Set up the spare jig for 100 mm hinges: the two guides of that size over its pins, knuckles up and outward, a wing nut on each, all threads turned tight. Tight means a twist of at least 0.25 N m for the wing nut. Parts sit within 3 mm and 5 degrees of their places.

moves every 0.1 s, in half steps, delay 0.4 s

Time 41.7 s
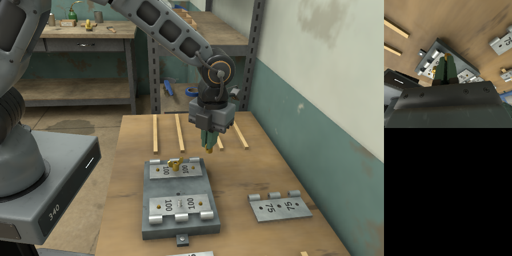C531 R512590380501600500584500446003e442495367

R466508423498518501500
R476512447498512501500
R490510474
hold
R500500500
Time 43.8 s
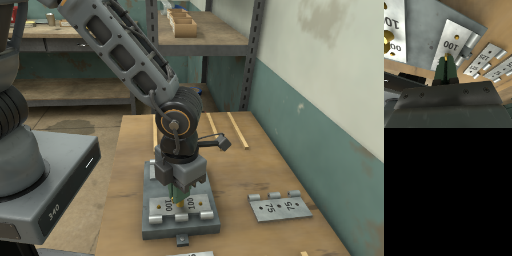C531 R497599346501600500566500425003e436491354

R500506500501616502500
R499506498501616502500
R499506498501606502537
R499506498501568502500
R499506498501528502500
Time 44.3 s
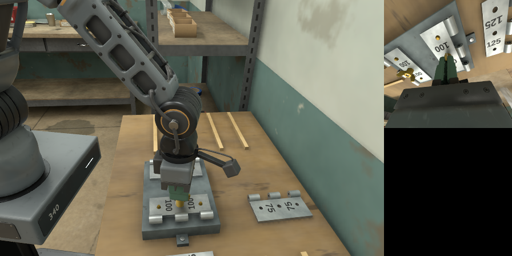C531 R497599346501600500478500402003e435491354

hold
hold
R500500500
hold
hold
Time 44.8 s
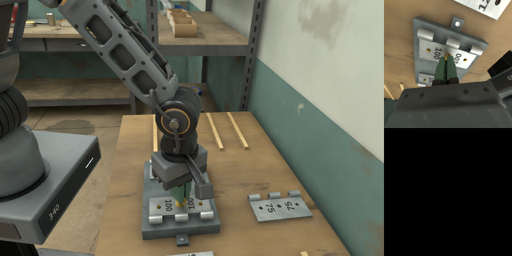C531 R497599346501600499419500441006e436491354

R502500495500498500500
R511502475500490500500
R519506454500482500500
R512504449500478500500
R496502456500478500500
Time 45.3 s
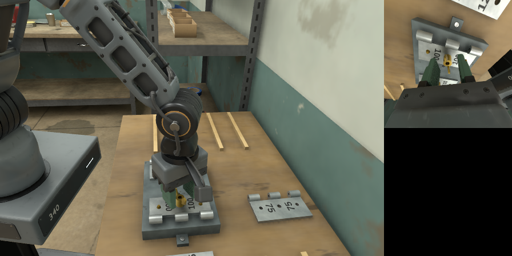C531 R497600346500600500419500442040e436492354

R480500470500478500500
R470500481500478500500
R461500500500478500500
R454500520498476501500
R453500532498476501500
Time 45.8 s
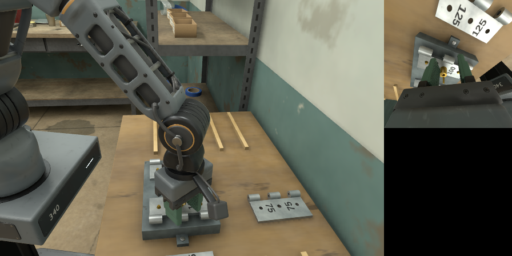C531 R499600336500600500428500430041e438493350

R456500535500478500500
R476500535500478500500
R498500536500478500500
R518500531501478502500
R531500526501476502500
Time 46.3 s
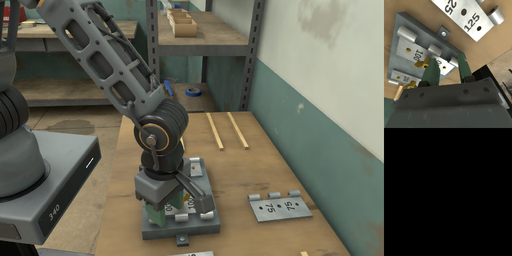C531 R489601338500600500444500417040e432490352

R546500510500476500500
R559500496502478499500
R565500484502478499500
R565500478500478500500
R543502470499478498500
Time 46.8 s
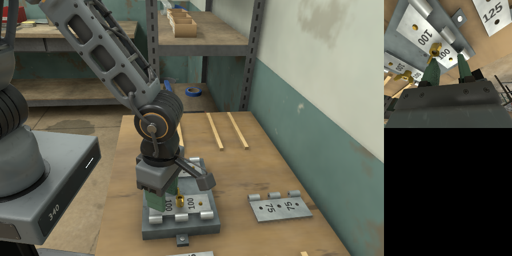C531 R489601345500600500462500407040e432490354

R523500463499478498500
R505500463500478500500
R491500465500478500500
R470500476500478500500
R450500487499478498500
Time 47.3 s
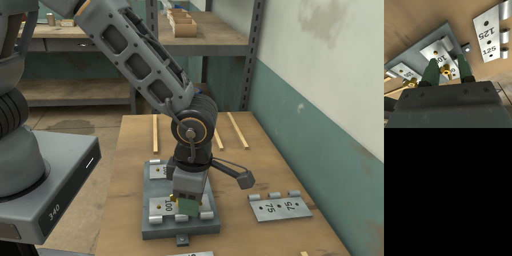C531 R504601342500600500483500402040e441495352

R444500497500478500500
R444500501500478500500
R459500512500478500500
R475500527498476501500
R494500536498476501500
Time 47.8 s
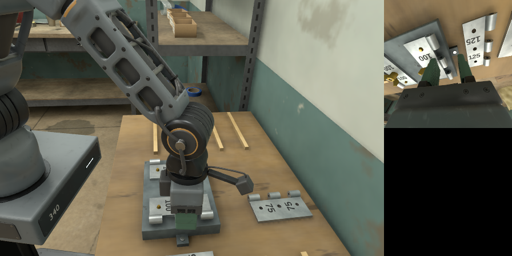C531 R500601335501600500503500400040e439494350

R506500539501478502500
R530500537501478502500
R547500532500478500500
R537500519502486499500
R516500506
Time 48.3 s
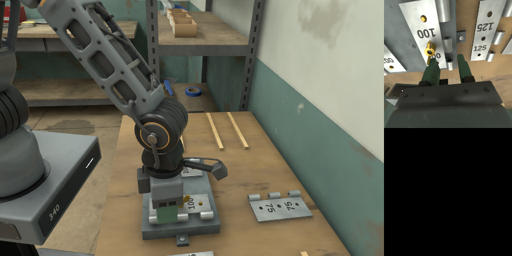C531 R491601339501600499524499403040e433490352

hold
hold
R526502508500492500500
R550504515500482500500
R553506505500478500500
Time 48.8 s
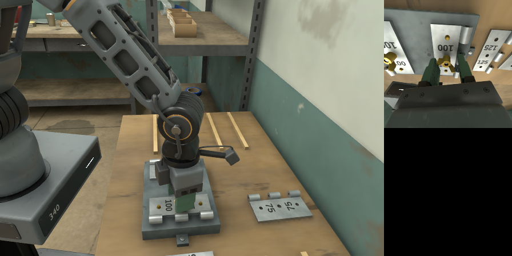C531 R498601345500600500537500407040e437492354

R541502488500478500500
R525500473499478498500
R513500466499476498500
R490500463500478500500
R470500461500478500500
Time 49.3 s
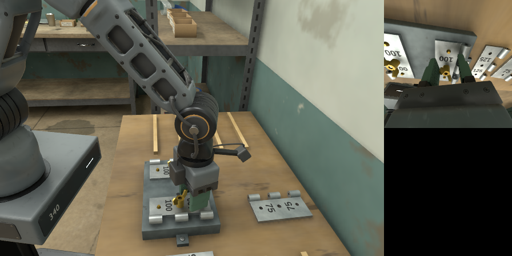C531 R505601347500600500547500412040e442495354

R459500461500478500500
R456500465500478500500
R460498485500478500500
R464500507498476501500
R472500526498476501500
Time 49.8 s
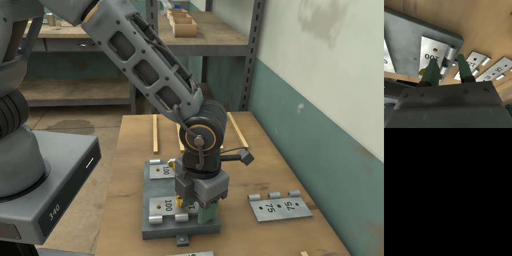C531 R506601338500600500564500423040e443496351

R481500537500478500500
R501500548500478500500
R520500555500478500500
R532500558500478500500
R536500556500478500500
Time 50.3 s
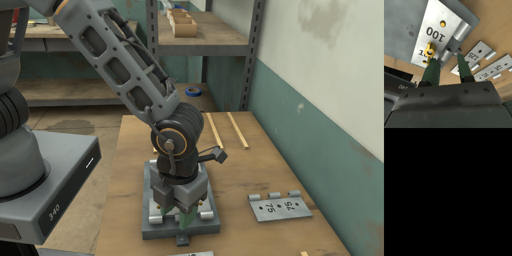C531 R497601335500600500577500436040e437493350

R539502538500478500500
R541500514502478499500
R539500494502478499500
R532500479502478499500
R516500462500478500500
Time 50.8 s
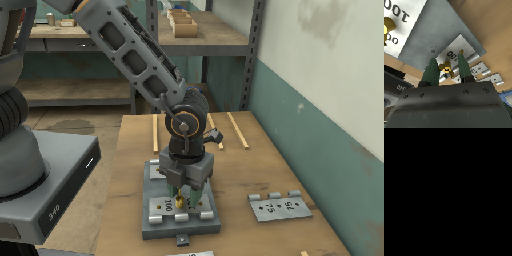C531 R501602350500600499589500455040e440494356

R500500450500478500500
R489500446500476500500
R485500447500476500500
R477500464500478500500
R469500483500478500500
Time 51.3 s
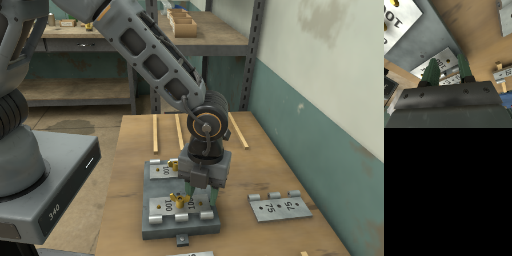C531 R509602348500600500597500474040e445497354

R464500503500478500500
R463500516500478500500
R471500539498478501500
R484498553498476501500
R489494540500470500500
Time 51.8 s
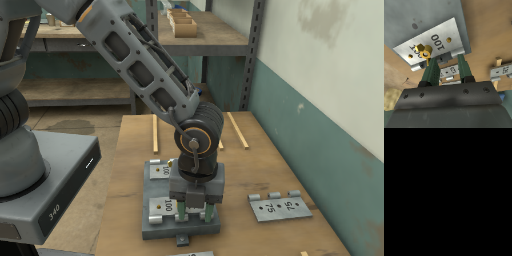C531 R504602338500600500600500495040e442496350

R488490516500468500500
R492492501500478500500
R497496499
hold
R500500500500502500460
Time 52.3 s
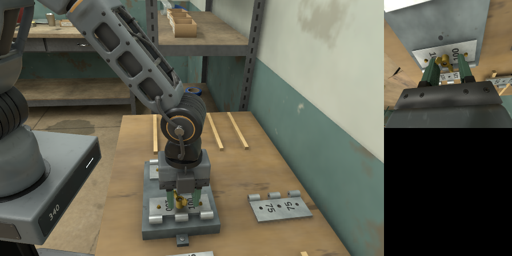C531 R499601346500600499598500518040e438493354

R500500500
hold
hold
hold
hold
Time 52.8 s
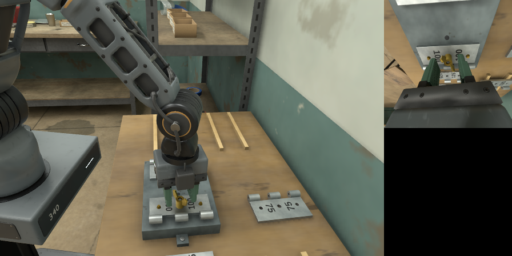C531 R497600346500600499596500527040e436492354

hold
hold
R500500500500506500500
R500500500500544500500
R500500500502588499500
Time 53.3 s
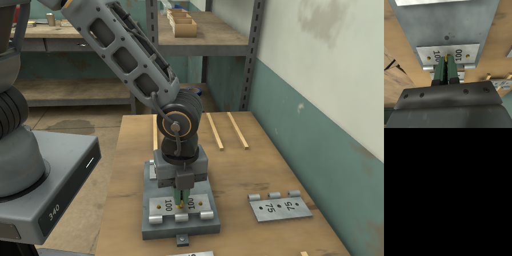C531 R497600346500600499596500526004e436492354

R500500500502610499500
R500500500503614501500
R500500500503612501500
R500500500502610499500
R500500500500596500500
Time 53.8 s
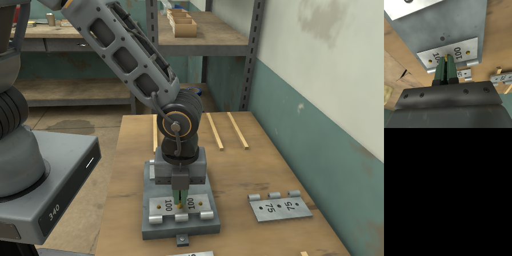C531 R497600346500600499600500505003e436492354

R500500500502576499500
R498500501502544499500
hold
hold
R498500501500506500500
